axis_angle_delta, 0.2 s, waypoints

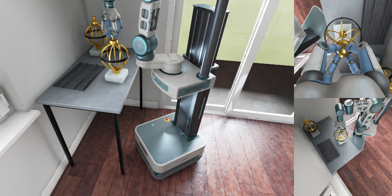R 329 -289 1073, 0 0 -100, 1 -100 0, 23, tips 0 -21 157, 21 0 157, 0 21 157, -21 0 157. Base. Camera 653 804 1457, -37 -69 -62, -89 46 2

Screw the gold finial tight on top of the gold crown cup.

position: 0.0 -0.1 0.1; rotation: 0.00 0.00 -1.00 29.5; gripper: 1.0; thumb: 0.0 0.5 -0.2; index: -1.0 0.0 -0.4; middle: 0.0 -1.0 -0.4; ring: 1.0 0.0 -0.5
base: 0.1 0.0 0.0
